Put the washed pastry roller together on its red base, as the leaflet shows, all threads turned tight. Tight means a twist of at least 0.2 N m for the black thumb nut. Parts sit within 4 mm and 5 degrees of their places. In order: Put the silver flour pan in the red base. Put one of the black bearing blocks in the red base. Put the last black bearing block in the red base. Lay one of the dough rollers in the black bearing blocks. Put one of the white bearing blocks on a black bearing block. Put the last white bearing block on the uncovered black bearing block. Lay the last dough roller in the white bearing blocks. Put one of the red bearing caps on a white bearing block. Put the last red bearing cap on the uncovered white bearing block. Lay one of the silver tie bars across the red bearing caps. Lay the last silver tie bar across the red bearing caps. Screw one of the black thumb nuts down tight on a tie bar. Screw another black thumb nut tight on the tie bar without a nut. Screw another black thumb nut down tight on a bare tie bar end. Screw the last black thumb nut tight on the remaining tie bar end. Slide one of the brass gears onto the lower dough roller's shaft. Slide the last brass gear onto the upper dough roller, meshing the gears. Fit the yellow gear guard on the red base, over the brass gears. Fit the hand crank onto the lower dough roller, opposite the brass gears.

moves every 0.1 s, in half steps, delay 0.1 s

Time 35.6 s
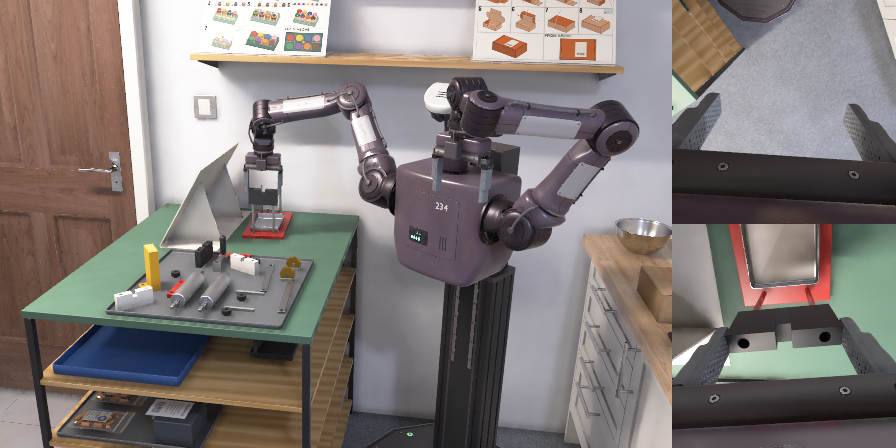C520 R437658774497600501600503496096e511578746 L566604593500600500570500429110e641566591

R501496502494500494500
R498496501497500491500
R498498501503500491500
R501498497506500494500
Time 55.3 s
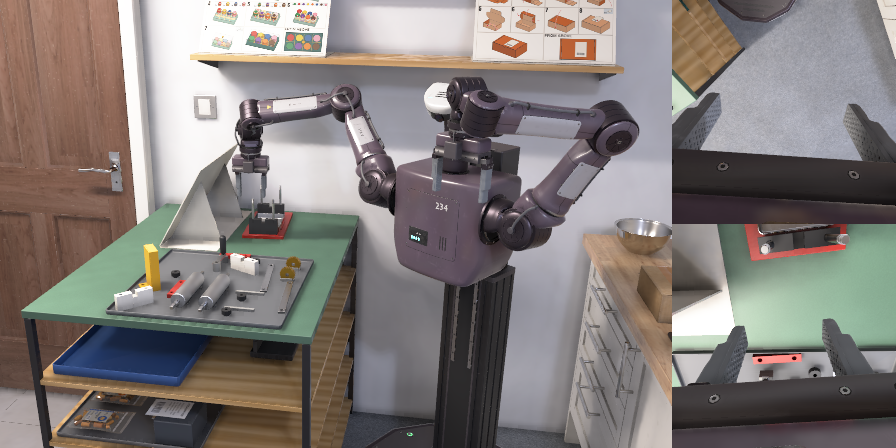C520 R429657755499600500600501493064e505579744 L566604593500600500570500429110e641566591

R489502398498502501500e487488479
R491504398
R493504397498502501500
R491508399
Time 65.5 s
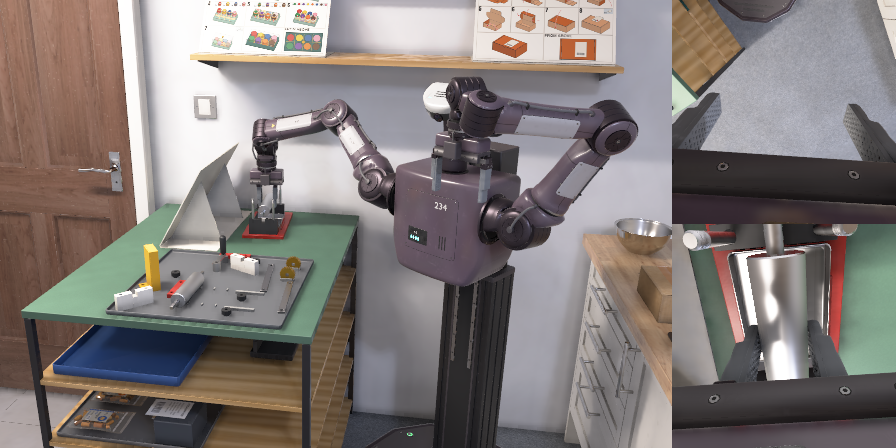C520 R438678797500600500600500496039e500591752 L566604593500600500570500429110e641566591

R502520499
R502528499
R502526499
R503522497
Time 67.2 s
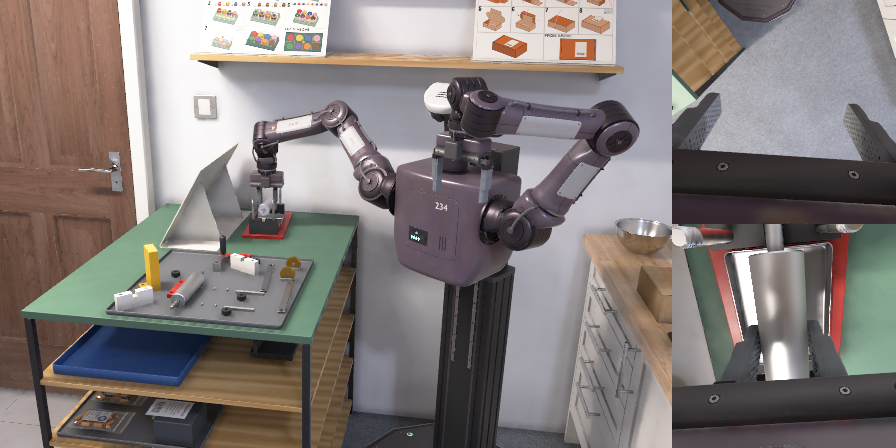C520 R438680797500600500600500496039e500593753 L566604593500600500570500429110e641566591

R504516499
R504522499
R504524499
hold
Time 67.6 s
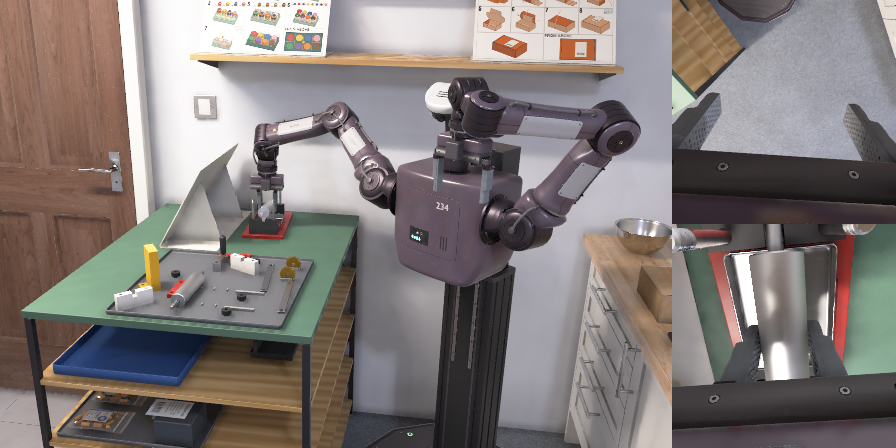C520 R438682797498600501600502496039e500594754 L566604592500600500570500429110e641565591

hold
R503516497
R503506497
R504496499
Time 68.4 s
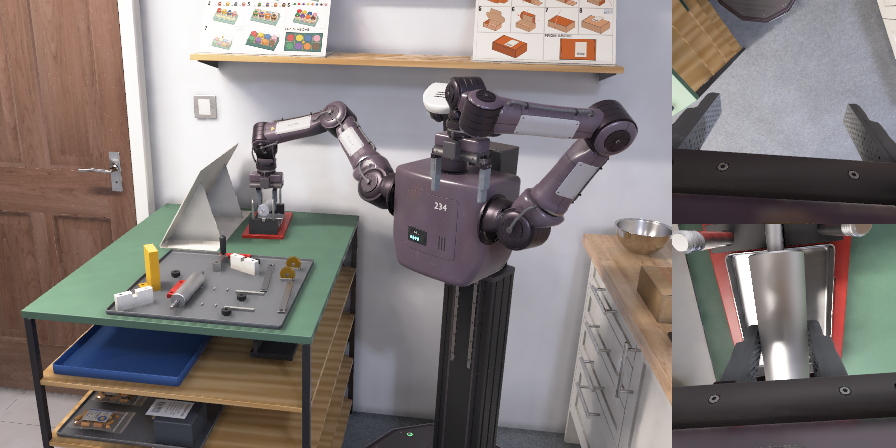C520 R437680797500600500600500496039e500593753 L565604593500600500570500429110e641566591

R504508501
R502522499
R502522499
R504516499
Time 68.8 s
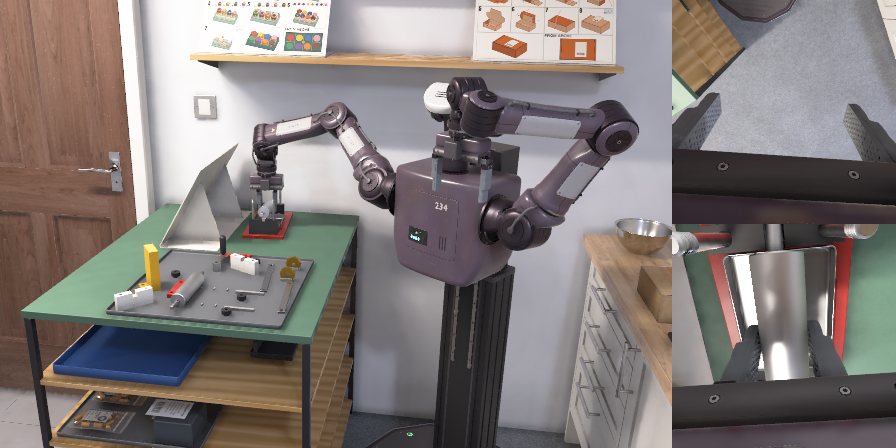C520 R438682797500600500600500496039e500593753 L566604593500600500570500429110e641566591

R503520497
hold
hold
R504498501
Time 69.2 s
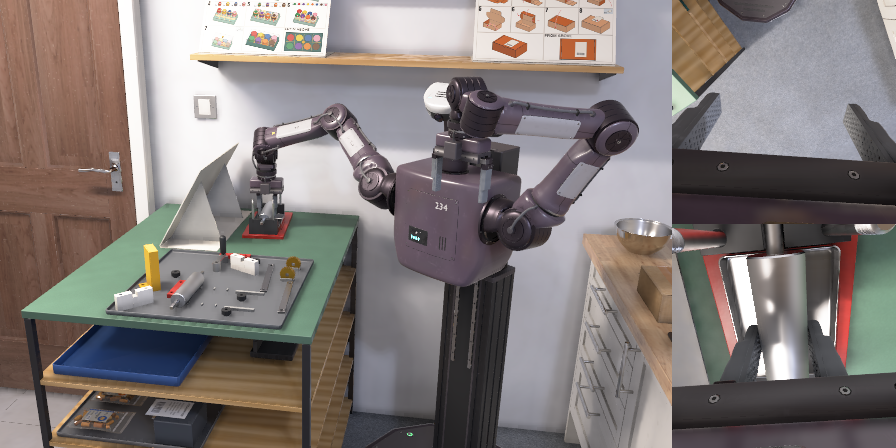C520 R438685797500600501600500496039e500595754 L566604593500600500570500429110e641566591

hold
R504502499498500501512
hold
hold
hold
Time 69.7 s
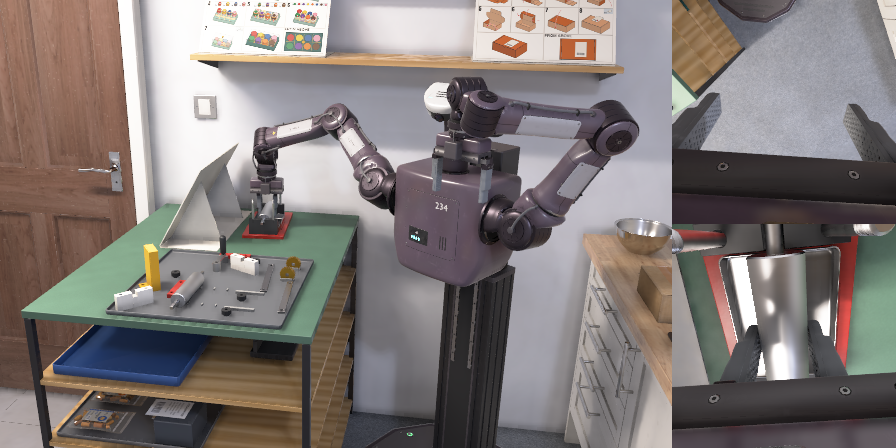C520 R438685797499600502600501496039e500595754 L566604593500600500570500429110e641566591

hold
hold
R502496499
R502484499
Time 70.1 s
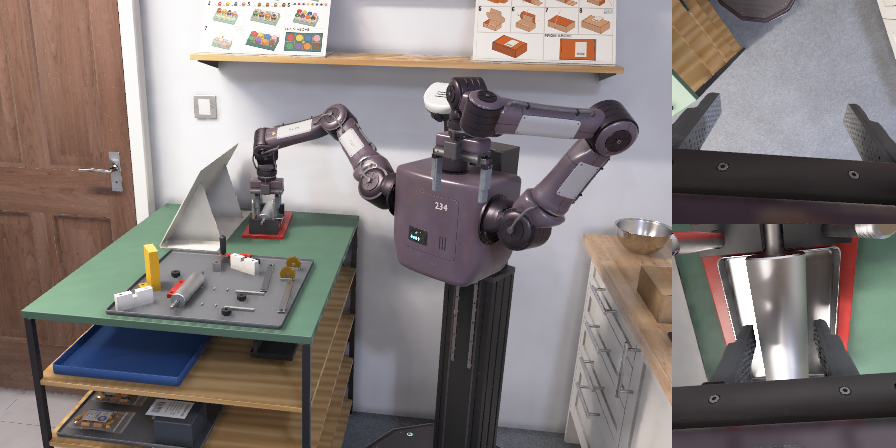C520 R438686797500600501600500496051e500595754 L566604593500600500570500429110e641566591

R504470499
R501452497
R499436490
R492430477
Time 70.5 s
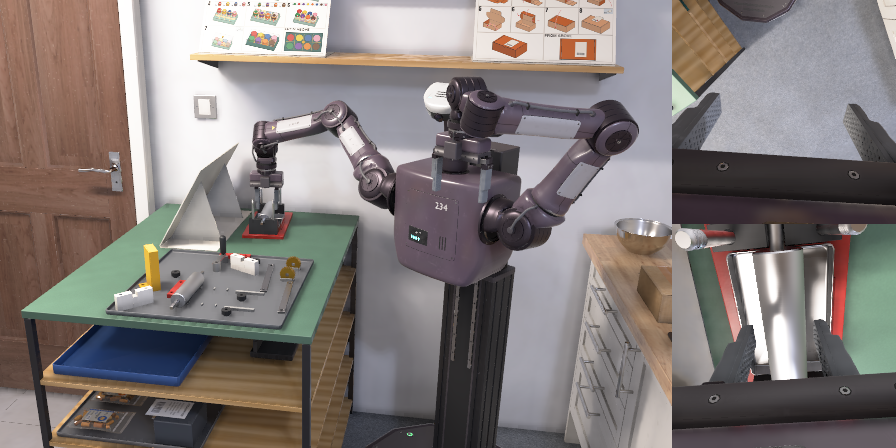C520 R437678797500600501600500496051e500592753 L566604593500600500570500429110e641566591

R487432467
R483446457498498501500
R481462451498494501483
R476470434500486500500
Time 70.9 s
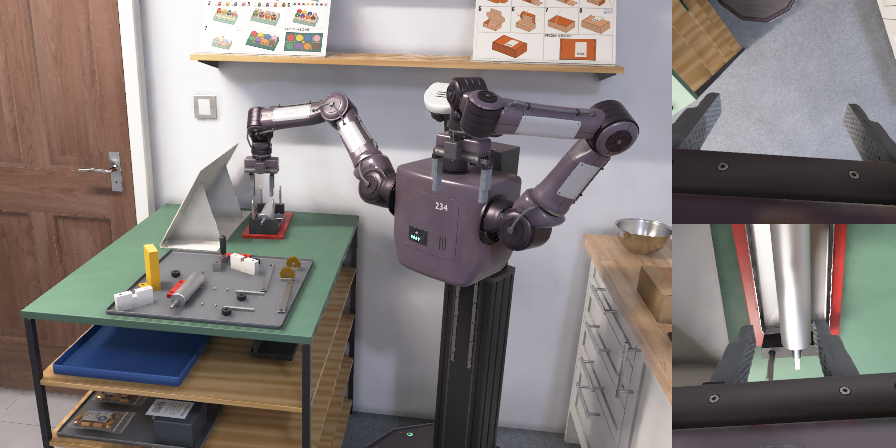C520 R434665789499600500600501498051e500585747 L566604593500600500570500429110e641566591

R469476415500478500500
R469484403500472500500
R474494397500470500500
R479504395500468500500
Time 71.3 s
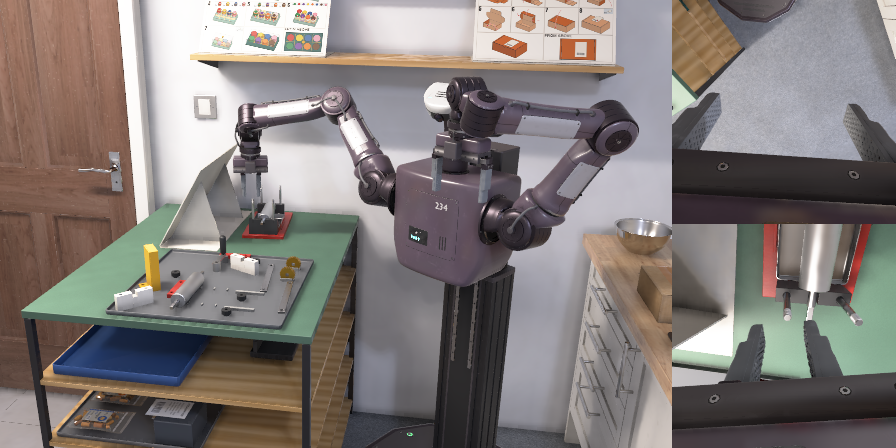C520 R427661769500600501599500516034e499581743 L566604593500600500570500429110e641566591

R484512396498466501500
R492516395497466499500
R500520394498466501500
R507524394498464501500
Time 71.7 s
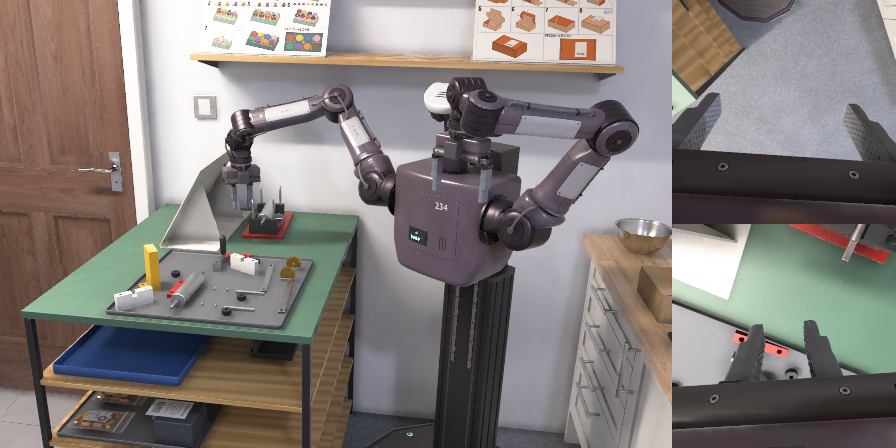C520 R424664746500600500591500540034e499579741 L566604593500600500570500429110e641566591

R511524395500464500500
R516528397500466500500
R521530398498466501500
R522532404498466501500
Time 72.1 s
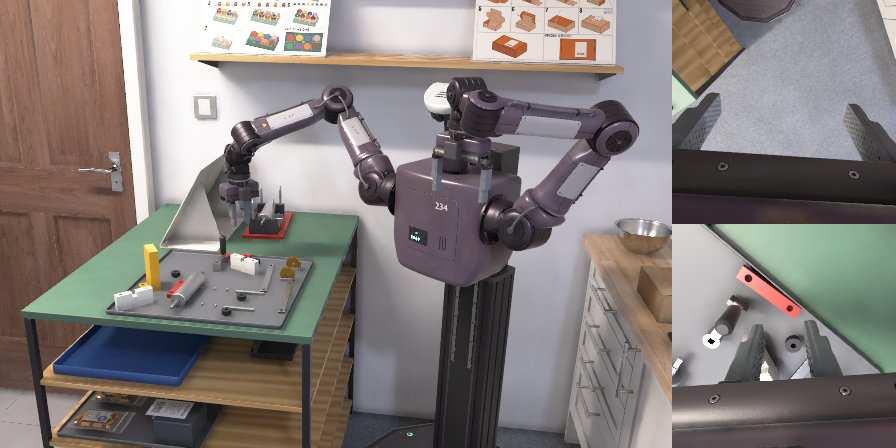C520 R426670722500600501577500564034e498579740 L566604593500600500570500429110e641566591

R523532412500470500500
R519526426500474500500
R516522442498480501500e481504487
R513514462498488501500
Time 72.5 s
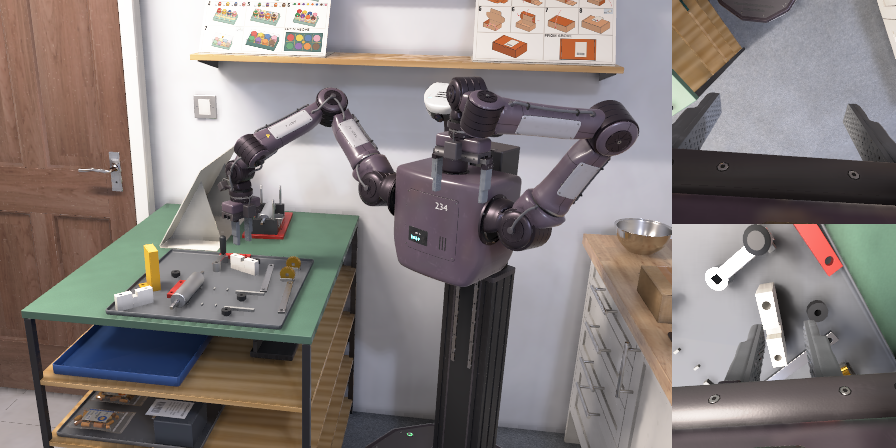C520 R430678702500600500560500580034e493581738 L566604593500600500570500429110e641566591

R508506478498494501500
R505502490
R504500499500498500500
hold
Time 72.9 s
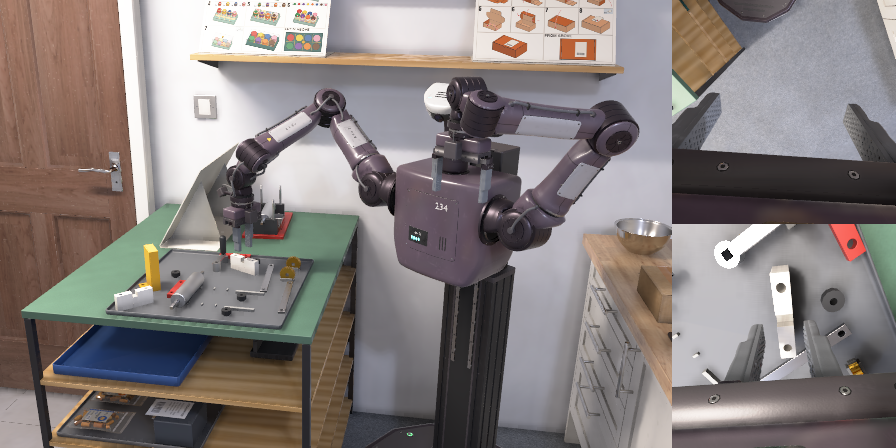C520 R431679699500600500557500582034e492581738 L566604593500600500570500429110e641566591

hold
hold
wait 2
R501498502
hold
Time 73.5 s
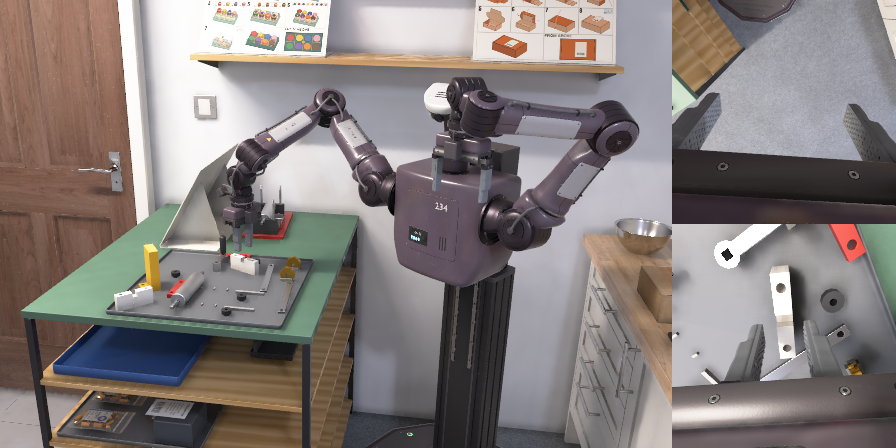C520 R431679699500600500557500582034e492581738 L566604593500600500570500429110e641566591

hold
hold
R506506498
R508514497
R506528498
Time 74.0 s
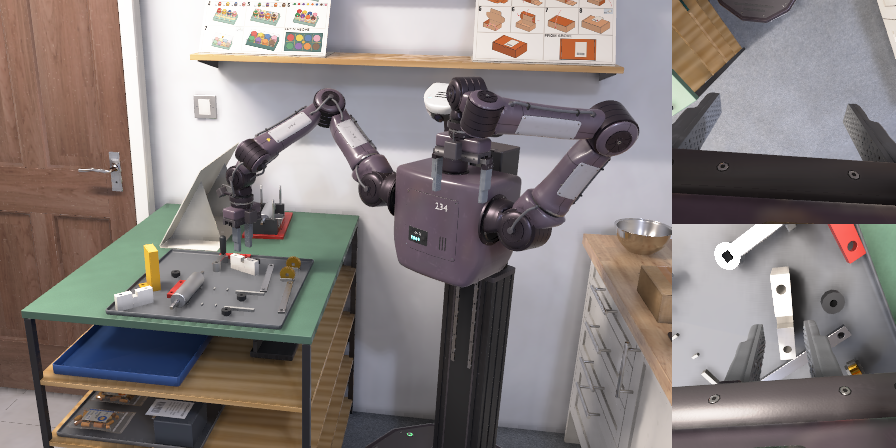C520 R431680699500600500557500582034e491582738 L566604593500600500570500429110e641566591

R504540499
R502540499500500500500
R503532501
R504522501
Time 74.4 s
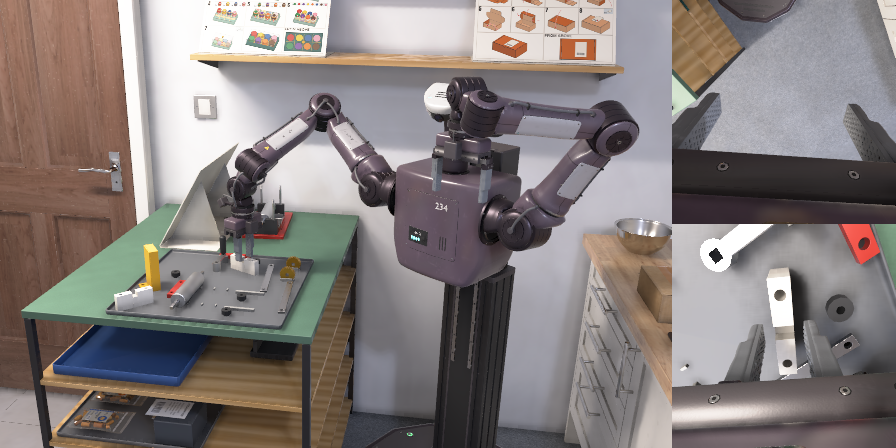C520 R432688699500600500557500582034e488585738 L566604593500600500570500429110e641566591

R504512499500500500466
R502506499
R502504499
hold
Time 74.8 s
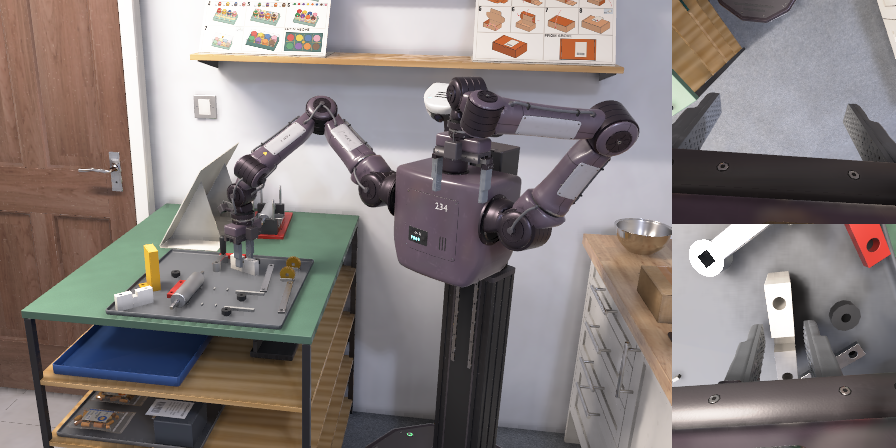C520 R432691699500600500557500582034e486587738 L566604593500600500570500429110e641566591

hold
hold
hold
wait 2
R503486501
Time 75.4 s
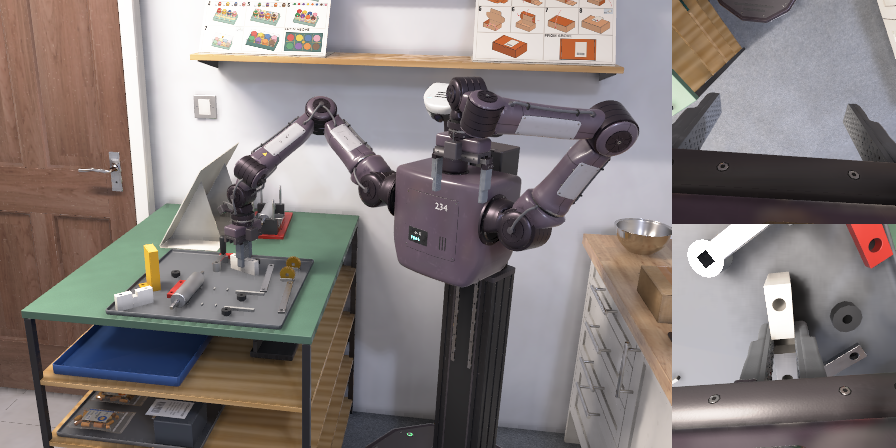C520 R432692699500600500557500582017e486587739 L566604593500600500570500429110e641566591

R503470503
R501450510500508500500
R499436522500520500500
R497434541500534500500
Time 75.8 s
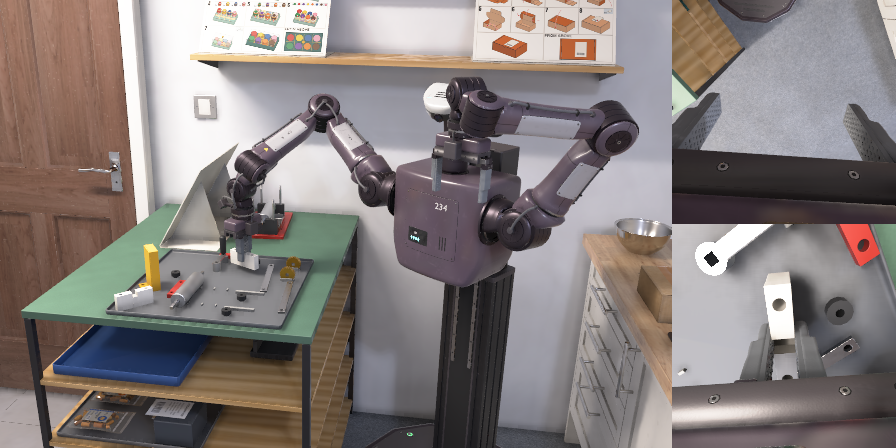C520 R431686700500600500559500581017e489585739 L566604593500600500570500429110e641566591

R495438559500548500500
R493444568500556500500
R495452571500558500500
R496460571500558500500
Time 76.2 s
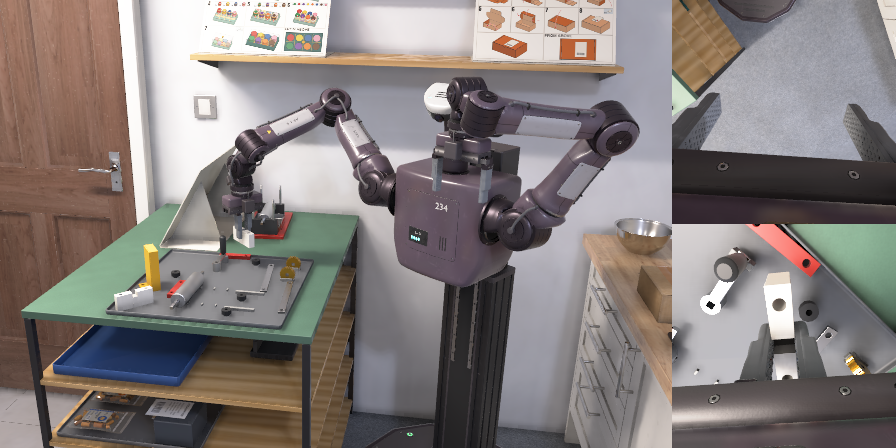C520 R430673712500600500583500556017e497581742 L566604593500600500570500429110e641566591

R496464571502558499500
R499468572502558499500
R502470573500558500500e516494503
R504472575501558502500
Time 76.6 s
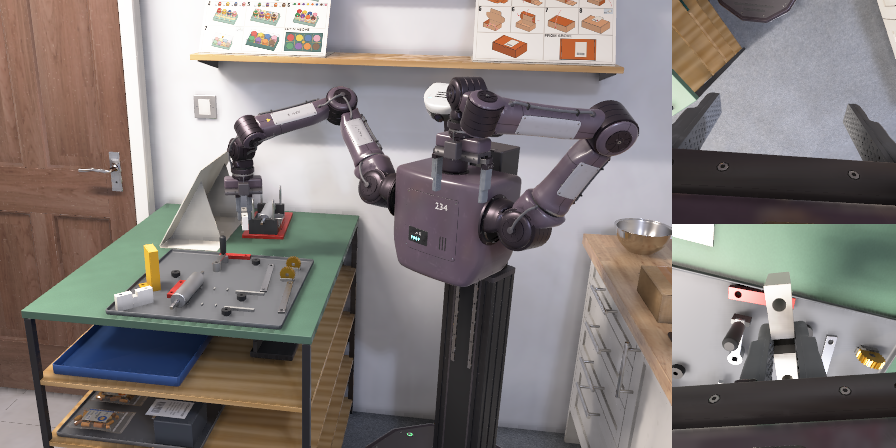C520 R428665728500600500599500514017e501581744 L566604593500600500570500429110e641566591

R504472575503558501500
R507474576502558499500e505492496
R509476577500558500500e505486490
R511476576500556500500
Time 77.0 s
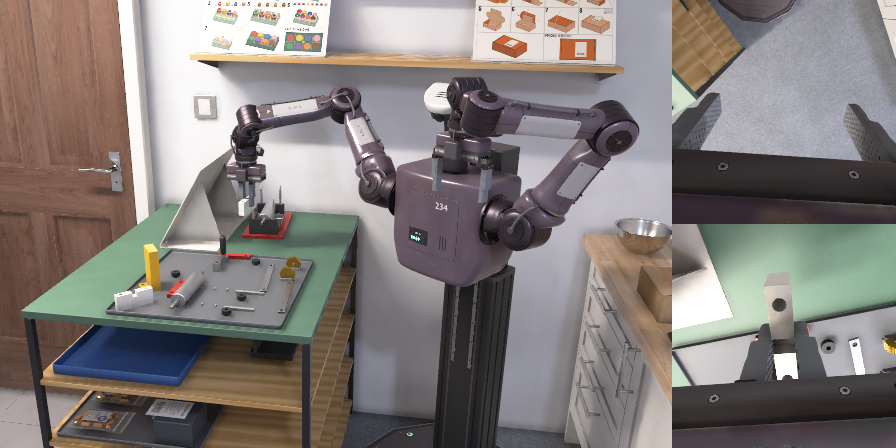C520 R429659745500600500595500469017e504579744 L566604593500600500570500429110e641566591

R512476578500556500500e497496492
R515478582500558500500e495494491
R517480583502558499500e492494488
R519482587502558499500e486498490
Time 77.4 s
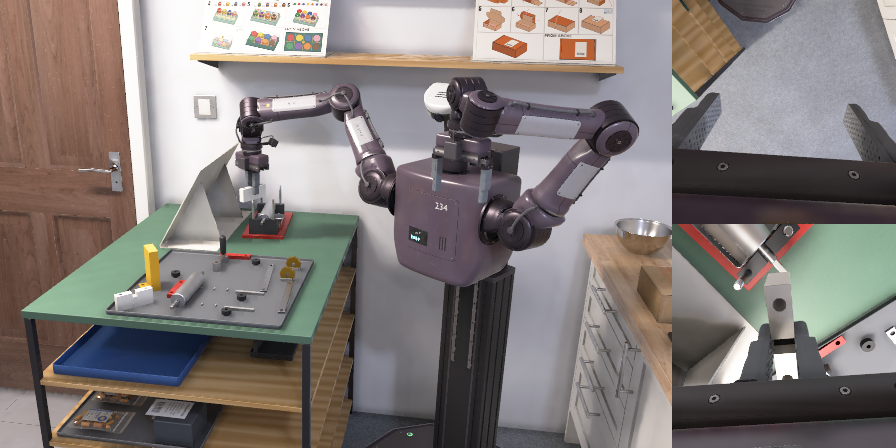C520 R431655763500600499572499430017e504578743 L566604593500600500570500429110e641566591

R519482588501558502500e480506496
R519486593501558502500e473510496
R520488597500556500500e461520496
R520492597502550499500
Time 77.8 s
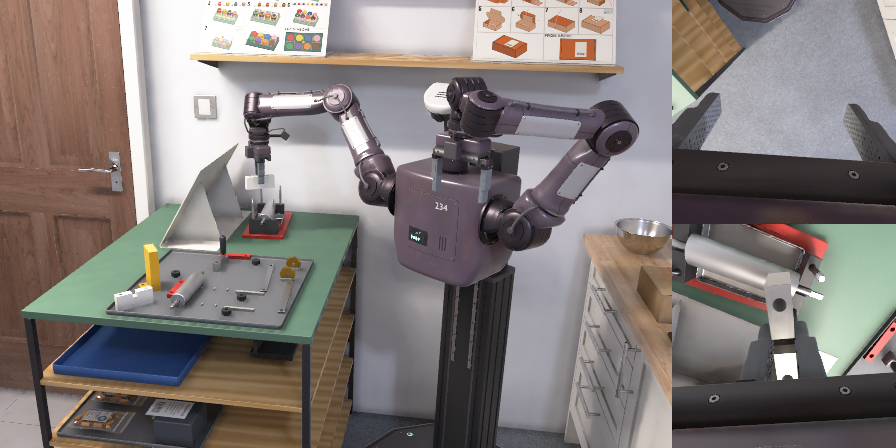C520 R434651783500600499534499406017e500579741 L566604593500600500570500429110e641566591

R519500593502544499500
R514506578500532500500
R508508561501520502500
R505508540503510501500
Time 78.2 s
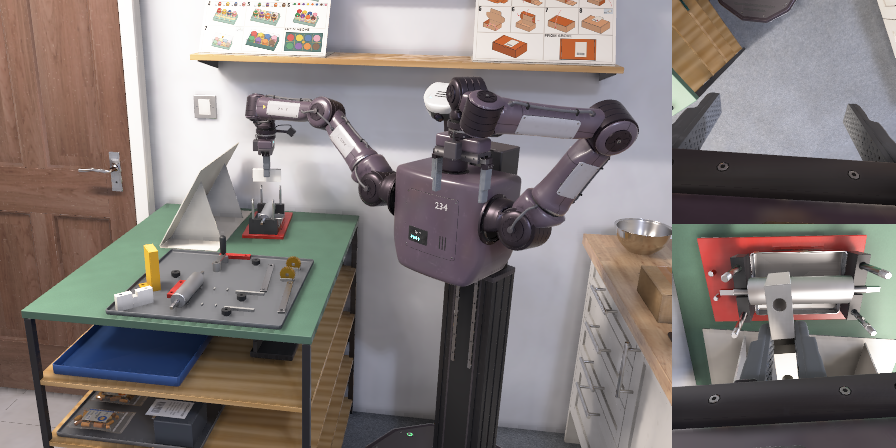C520 R437651803500600499501499400017e489588742 L566604593500600500570500429110e641566591

R505504521
R505500509
R503498503500500500500
hold
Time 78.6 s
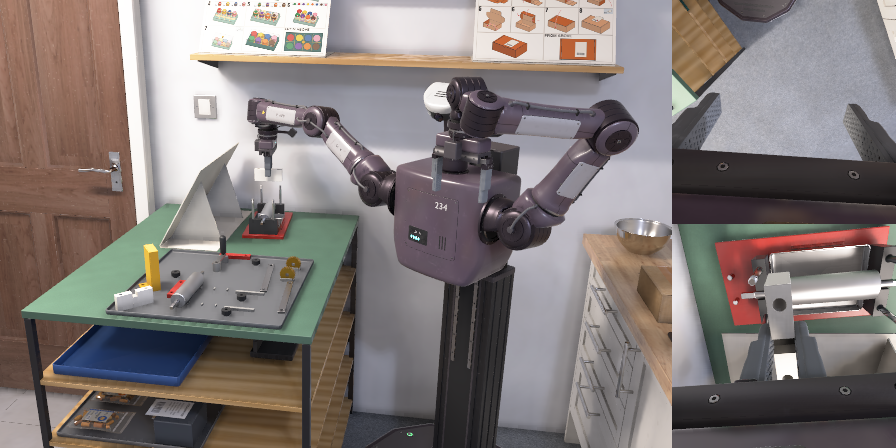C520 R438653809500600500496500400017e486593744 L566604593500600500570500429110e641566591

hold
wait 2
R504498499
hold
R504500499
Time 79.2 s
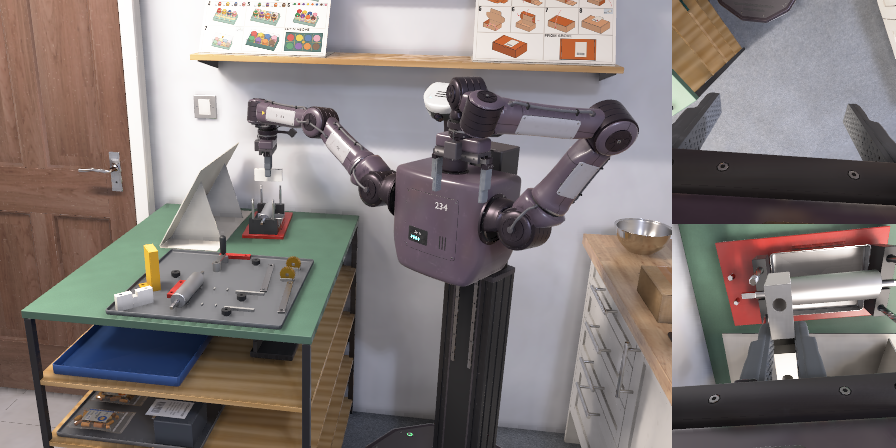C520 R438653809500600500496500400017e486593744 L566604593500600500570500429110e641566591

hold
R504498499
hold
R504498505
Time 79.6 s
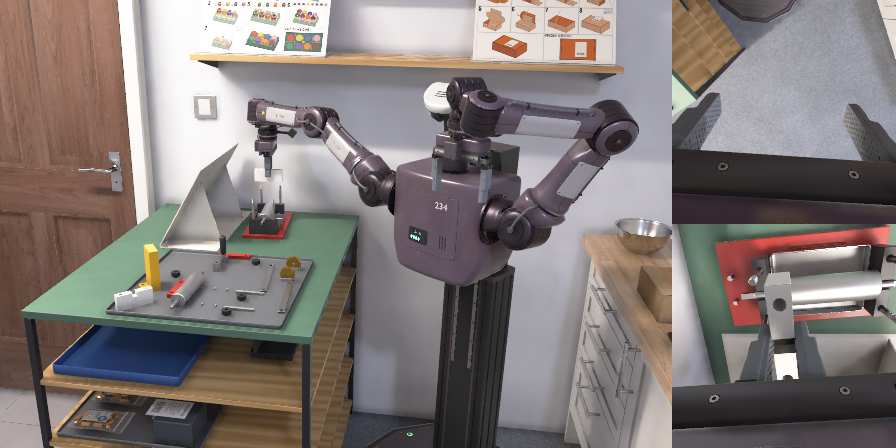C520 R438653809500600500496500400017e486593744 L566604593500600500570500429110e641566591

R505502515
R506510525
R507518533
R508520529501502502500
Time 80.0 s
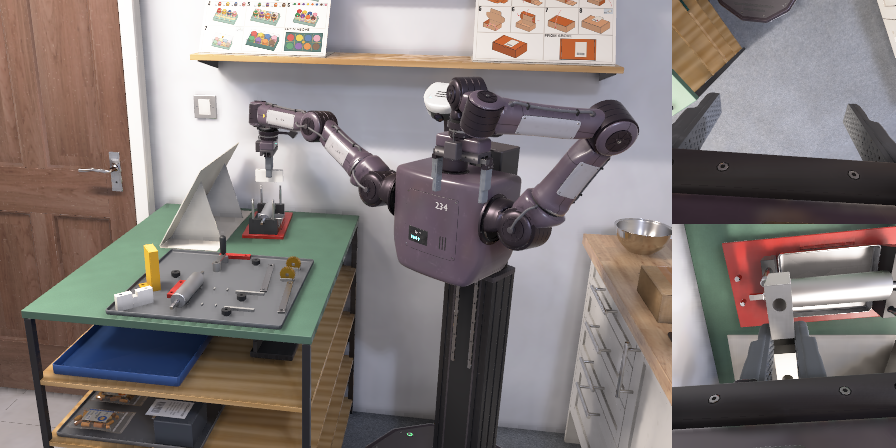C520 R438655813500600500496500400017e485596745 L566604593500600500570500429110e641566591

R506520513
R505516503502500499500
R504514499
R504510499
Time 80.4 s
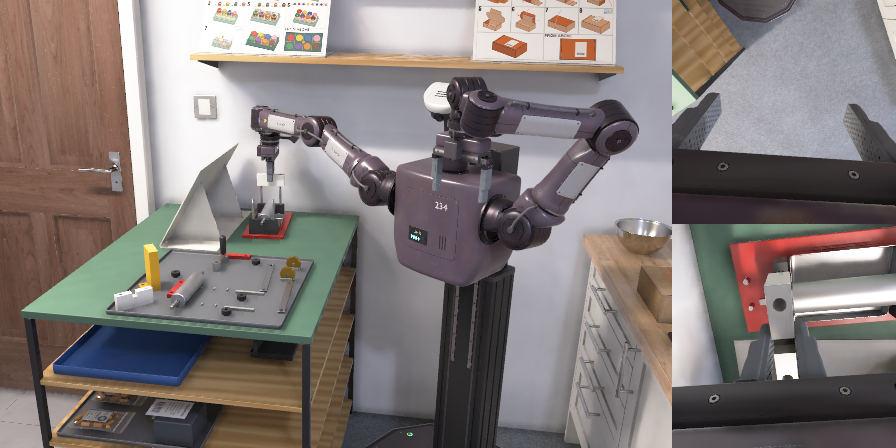C520 R439660816500600500496500400017e485601747 L566604593500600500570500429110e641566591

hold
R502500499
hold
R504496499
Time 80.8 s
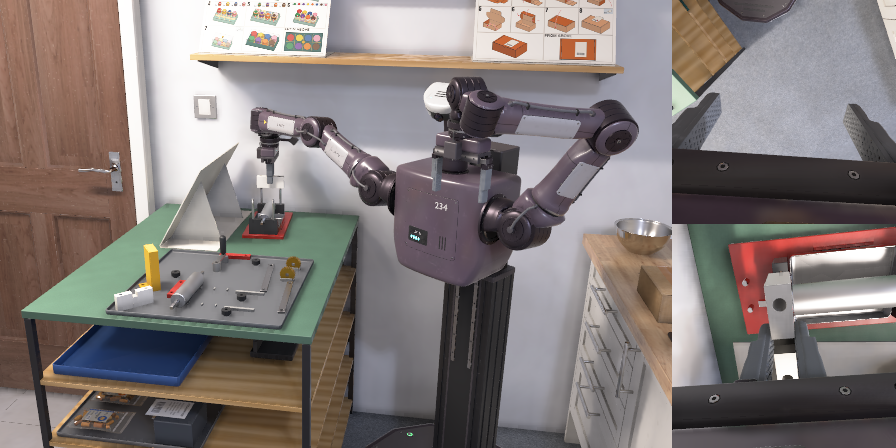C520 R438661816500600500496500400017e484601747 L566604593500600500570500429110e641566591

hold
hold
R504496499
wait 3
R504504501
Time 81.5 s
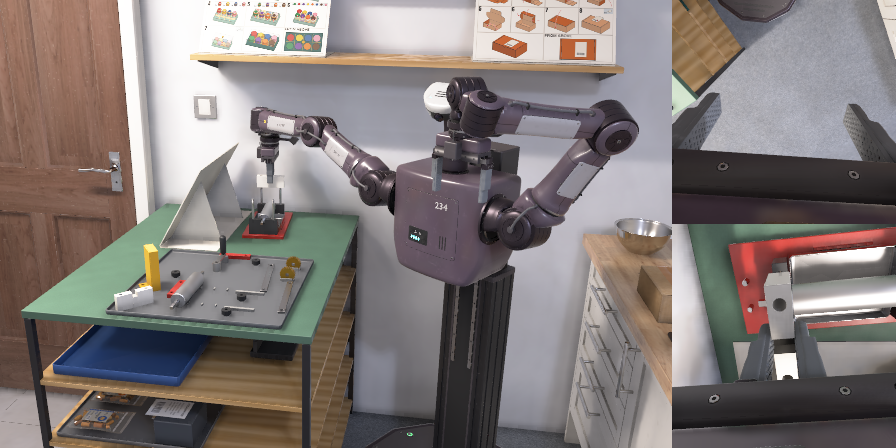C520 R439661816500600500496500400017e484601747 L566604593500600500570500429110e641566591

R504510501
R504512499
R504508499
R504504499
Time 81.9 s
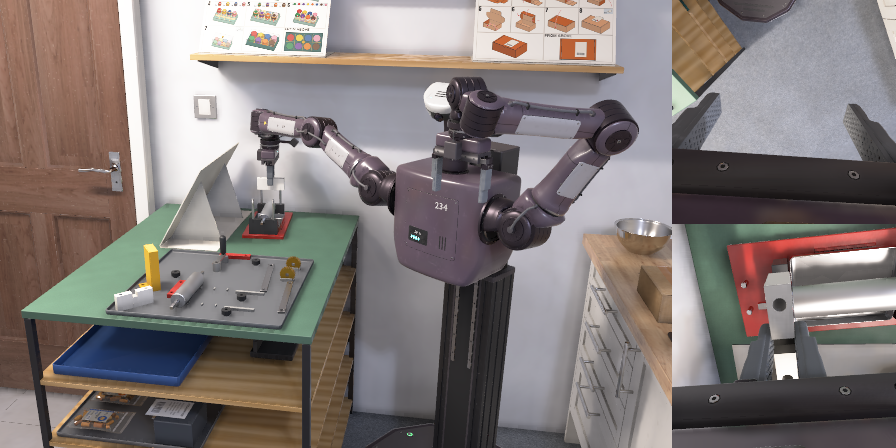C520 R439663816500600500496500400017e485602748 L566604593500600500570500429110e641566591

hold
hold
hold
R504504499
R504514499
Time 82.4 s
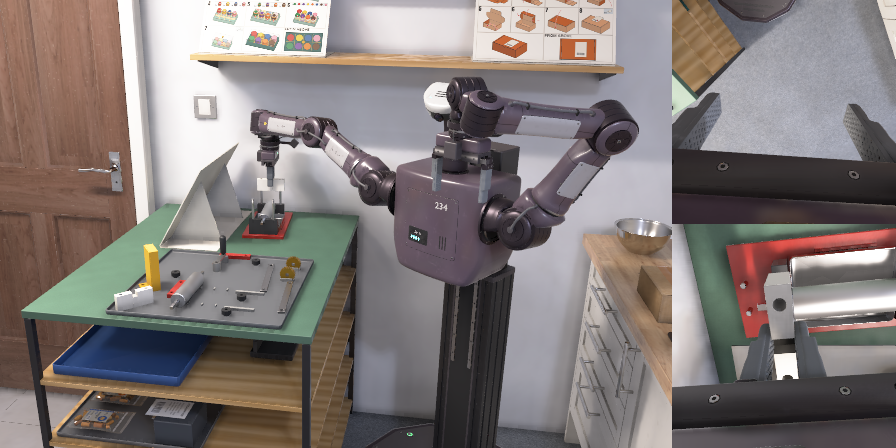C520 R439664816500600500496500400017e485602748 L566604593500600500570500429110e641566591

R502530499
R502540499
R504540499
R504530501
